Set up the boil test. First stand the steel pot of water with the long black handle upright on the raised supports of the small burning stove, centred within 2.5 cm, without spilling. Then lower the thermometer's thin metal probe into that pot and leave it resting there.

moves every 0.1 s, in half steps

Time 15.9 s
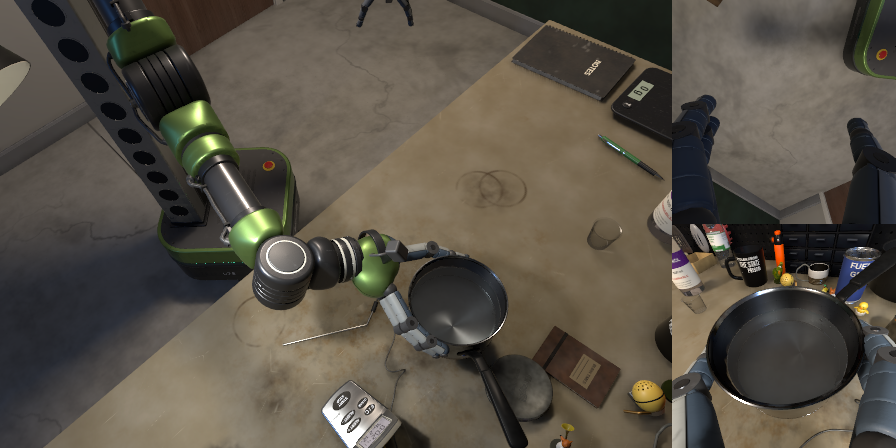C557 R526650316585540467464500407126t500428645i512572646m488570646e426611390 L518703559500600500400500501126t500575645i512426647m488426647e455616560

Rt500497500i500503500m500503500
Rt500496500i500504500m500505500
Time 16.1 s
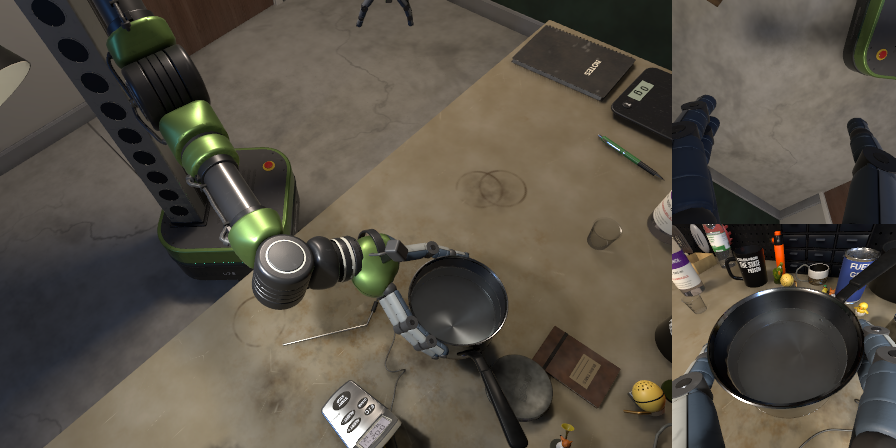C557 R526650316585540467464500407126t500426645i512574646m488572646e425611390 L518703559500600500400500501126t500575645i512426647m488426647e455616560

Rt500487493i500511494m500512494
Rt500487493i500510495
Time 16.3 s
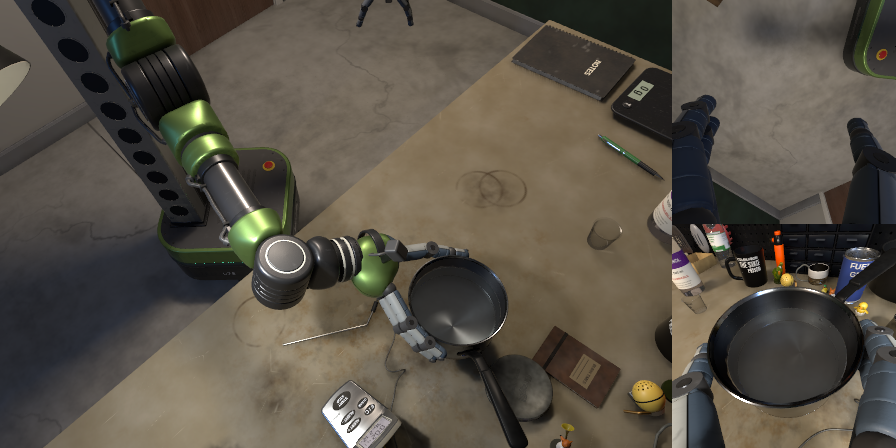C557 R526650316585540467464500407126t500419642i512580643m488579644e425611390 L518703559500600500400500501126t500575645i512426647m488426647e455616560

Rt500493495i500507496
Rm500504498
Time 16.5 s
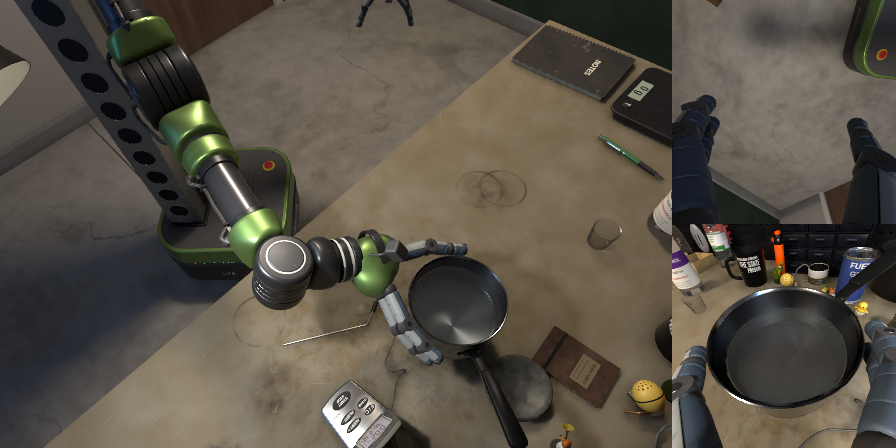C557 R526650316585540467464500407126t500414639i512584641m488583641e425611390 L518703559500600500400500501126t500575645i512426647m488426647e455616560

hold
hold
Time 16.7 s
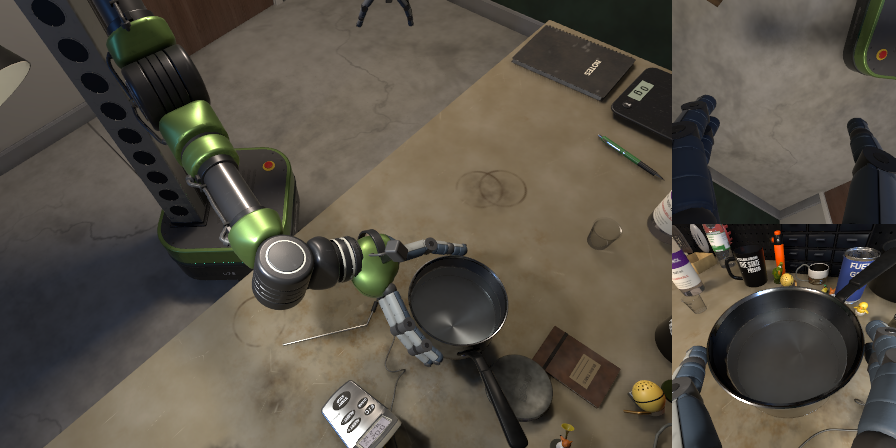C557 R526650316585540467464500407126t500415639i512584641m488584640e425611390 L518703559500600500400500501126t500575645i512426647m488426647e455616560

R496496505
R484488509
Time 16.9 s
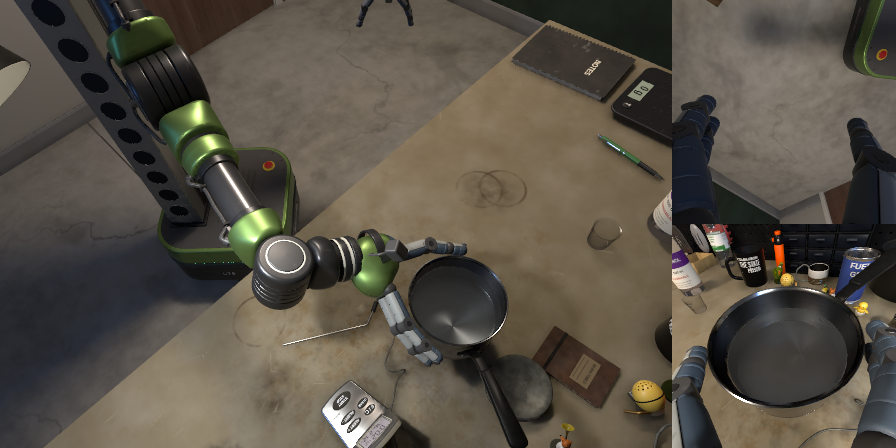C557 R526650316585540467464500407126t500415639i512584641m488585640e425611390 L518703559500600500400500501126t500575645i512426647m488426647e455616560

R466478515
R437464525
